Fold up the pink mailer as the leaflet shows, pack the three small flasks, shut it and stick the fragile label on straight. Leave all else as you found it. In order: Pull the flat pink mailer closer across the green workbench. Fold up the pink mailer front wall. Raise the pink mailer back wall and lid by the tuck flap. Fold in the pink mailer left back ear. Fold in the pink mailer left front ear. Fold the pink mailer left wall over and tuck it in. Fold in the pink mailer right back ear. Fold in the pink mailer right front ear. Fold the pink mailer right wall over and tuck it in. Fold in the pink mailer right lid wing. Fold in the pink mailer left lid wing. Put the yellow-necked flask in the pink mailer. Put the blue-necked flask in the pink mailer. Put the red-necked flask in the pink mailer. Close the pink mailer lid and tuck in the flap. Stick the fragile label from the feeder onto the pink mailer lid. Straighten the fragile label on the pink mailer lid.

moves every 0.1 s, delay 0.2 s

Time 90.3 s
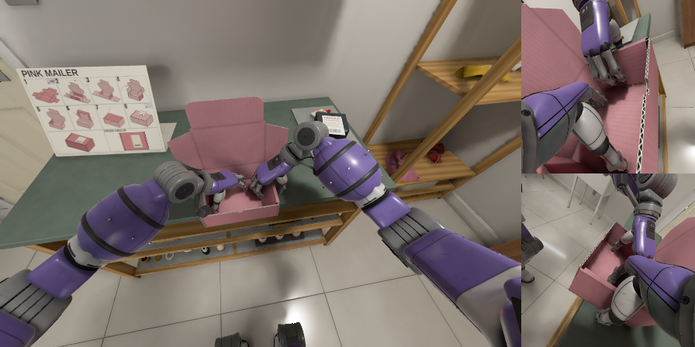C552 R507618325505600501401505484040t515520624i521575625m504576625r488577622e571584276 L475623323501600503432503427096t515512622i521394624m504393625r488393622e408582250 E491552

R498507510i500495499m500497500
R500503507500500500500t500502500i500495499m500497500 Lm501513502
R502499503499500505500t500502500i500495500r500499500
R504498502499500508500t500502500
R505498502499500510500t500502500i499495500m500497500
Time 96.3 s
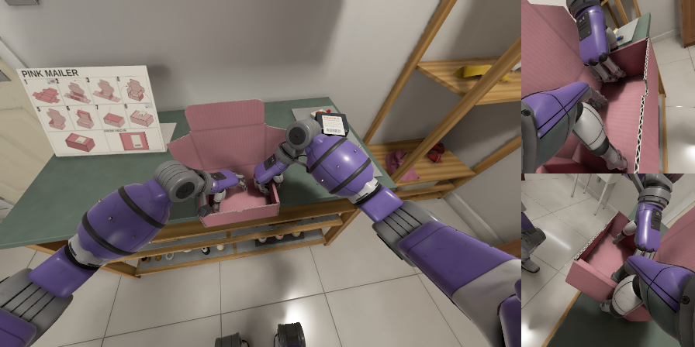C552 R507620329514599504402515485004t515536624i521555626m504555624r488557621e569582279 L475623323501600503432503427096t515511623i521394624m504394625r488393622e408582250 E491552

hold
Lt502497501
Rt501516494i500492497
Rt501515495i500493497m500496499r499500500 Lm501508503
Rt501514495
Ri499493498 Lt502497500
Rt501516495
Rt502518494
Rt501515495 Lt502497501m500508502
hold
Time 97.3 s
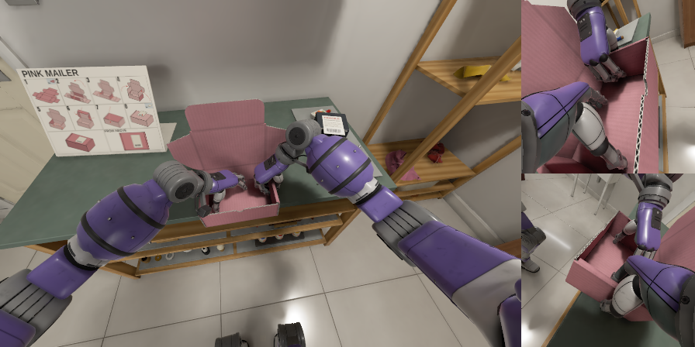C552 R507621329514599504402515485005t515536624i521555626m504556624r487557621e569582279 L475623323501600503432503427096t515511622i521394624m504393626r488393622e407581250 E491552

Rt501513496i499493498 Lm500508501
Rt501512496i500494498
hold
Rt501511497m501496499 Lt503496501
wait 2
Rt501511496i499495498
Rt501510496
Rt501510497
Rt501513495
Rt502518494i499493498m500495498 Lm501508502
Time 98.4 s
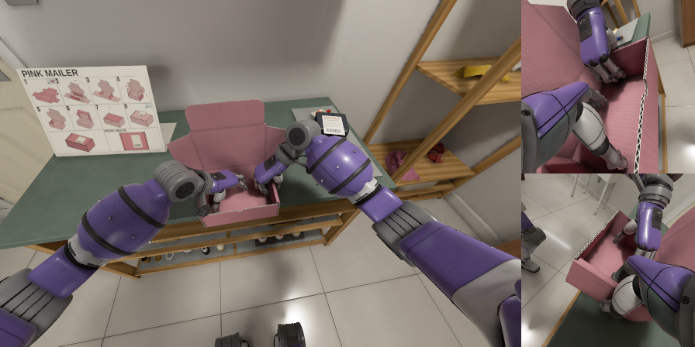C552 R507621329514599503402515485005t516536624i521556626m504556625r487557621e569582279 L475623323501600502432503427096t515511622i521394624m504394625r488393622e408581250 E491552

hold
Rt502519493
Rt502515495m500495498
hold
Rt502513496i500494498
Rm500496498 Lm500508503
Rt501512496
hold
Rt501509497i500496498m500497499
R502504500498500502500t500503499i500499499m500499499
R502501500498500504500t500499500i500501500m500501500r500501500 Lm500508502
R502499500498500504500t500499500i500501500m500501500r500502500
R501495500t500498500i500501500m500502500r500502500
R502483502499502504500t500497500i500502500m500502500r500503500 Lm500507501
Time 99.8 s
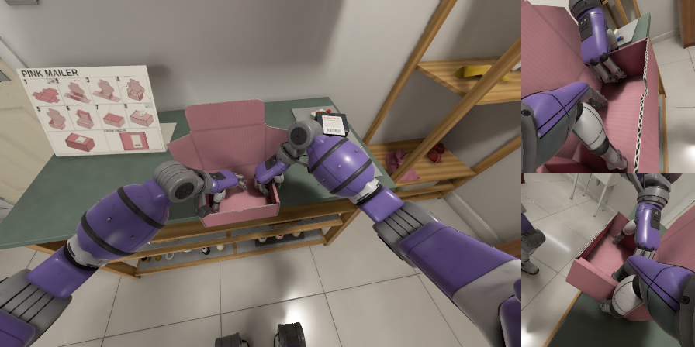C552 R507621328511599502402511484008t515535624i521557626m504558625r487558621e570582278 L475623323501600503431503427096t515511622i521394624m504394626r488393622e407581250 E491552

R504470504499503508500t500494500i500507500m500505500r500506500
R510462505500504514500t500489500i499515499m500509500r500510500
R516460504501505520500t500485501i500517499m501511500r500514501
R524461503502507527500t500483501i500516500m501516500r500513501
R532464503504507531500t500482500i500515500m501520499r500518500
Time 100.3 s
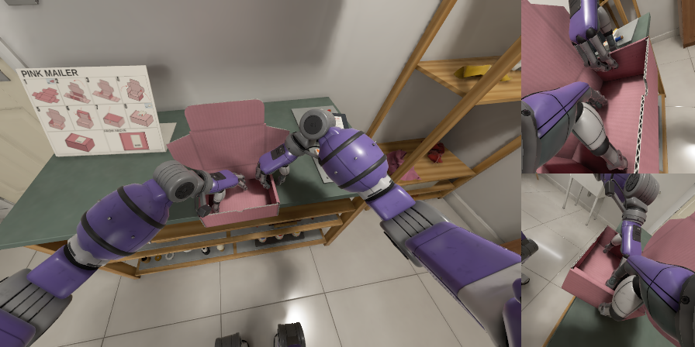C552 R509608329496600502401496488027t515526624i521569625m503567625r487567621e576581276 L475623323501600502431503427096t515511622i521394624m504394625r488393622e408581250 E491552

R538470507507503533500t500482500i500515500m500520500r500519500
R541476513511498533500t500482500i500516500m500518500r500518500
R540483518515494530500t500483499i500515500m500516501r500515500
R537488521518491528500t500488498i500510499m500513500r500513500
R525490524522490524500i500507498r500509500
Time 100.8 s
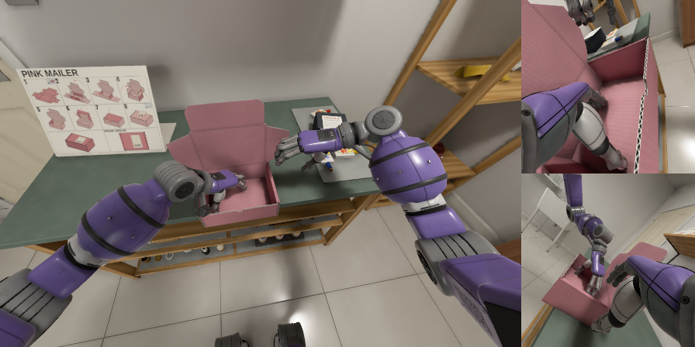C552 R525590333445582515417446488084t515496625i521596626m504596625r487595622e584584265 L475623323501600502431503427096t515511622i521394624m504394625r488393622e407581250 E491552

R510490525526489520500 Lm501507502
R491490526530490514500
R476492525531491508500
R469493523531493505500 Lm500507503
R468494520528493503500
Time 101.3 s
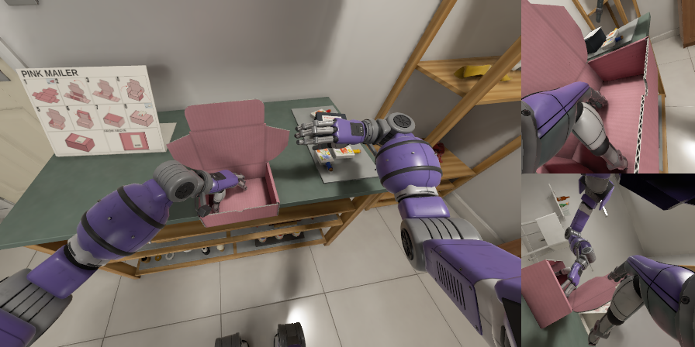C552 R530583345417547530445436447096t515488623i521601626m504606625r487606622e574580278 L475623323501600503432503427096t515511622i521394624m504394625r488393622e407581250 E491552

R464499512517492502500
R460503503506491501500
R464503494494495499500
R473500489486500497500
R485496484477506495500
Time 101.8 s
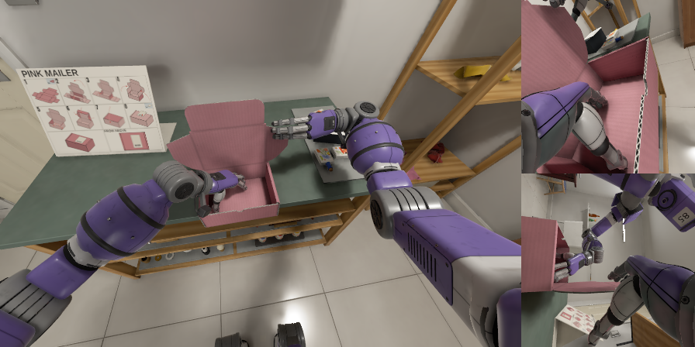C552 R512581351410532531457454422096t515488623i521601626m504606625r487607622e563577287 L475623323501600503431503427096t516511622i521394624m504394626r488393622e407581250 E491552

R494492482471510495500 Lm500506502
R500491481469513495500 Lm500506501
R500491481468513496500
R498492483469510503500
R495494485470507511500t501502501r500501499
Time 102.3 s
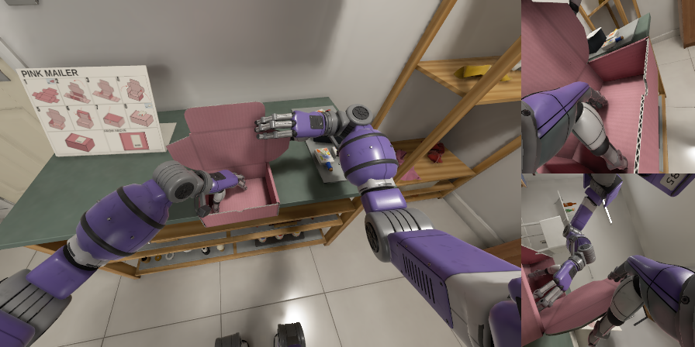C552 R507578342418552524443431456096t514487623i521601626m504606625r488606622e566587274 L475623323501600503431503427096t515511622i521394624m504394625r488393622e407581250 E491552

R493497487473506519500t502502501
R494498490478507525500e483521468
R498501493484509529500t505504502e482520466
R503503497487511531500r499500500e487516467 Lt503496501
R507505503486512529500t506504502e494512471 Lm500506502
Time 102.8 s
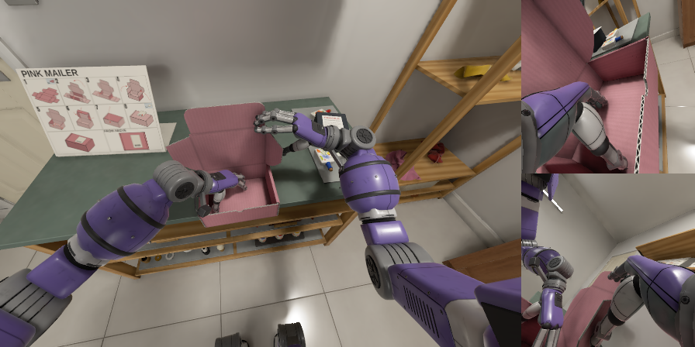C552 R504575335408536513464407499096t512486622i521601626m504606625r488607621e561596260 L475623323501600502431503427096t515511622i521394624m504394625r488393622e407581250 E491552

R508506507482511524500e495510474
R506506512476509516500t505503501e499507478
R503506514469506509500
R501507516466504505500
R499506516467502501500
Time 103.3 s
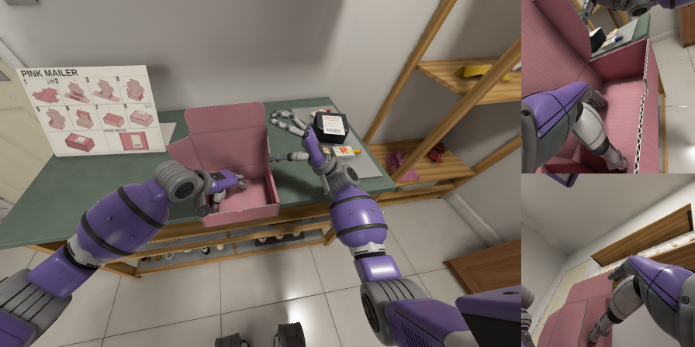C552 R508575338403504526505406533096t516488623i521601626m504606625r487607621e560600247 L475623323501600502431503427096t516511622i521394624m504394625r488393622e407581250 E491552

R489502513478495491500t502501500
R479497509490487482500t503500500
R473493506502487482500t504499500
R471492504511491488500t502500500
R471490505519496497500t503501500 Lm500506503
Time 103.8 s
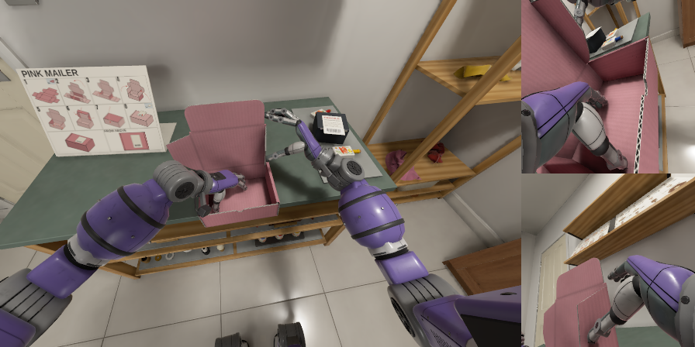C552 R502577343404526513489425566096t517488623i521601626m504606625r487607621e575593256 L475623323501600503431503427096t515511622i521394624m504394625r488393622e407581250 E491552

R475489508521500503500
R482488513511504503500t500504501i501505498
R488490515500506500500t499505502i501506498
R494494511t498504502i501507498
R498498506t497504501i501506497
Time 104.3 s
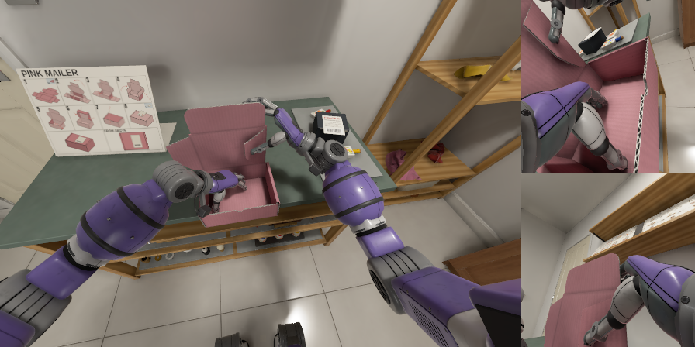C552 R491571347405527517484413546096t520486622i521602625m504606625r487607621e564594263 L475623323501600503431503427096t516511622i521394624m504394626r488393622e407581250 E491552

R500500503500501500500t495505501 Lm500506501
Rt495505501i500502499
R500501501t495505501i500501500
R509505498497502503500t495504501i500499501
R526513492491505509500t495504501i500498501 Lm500506502
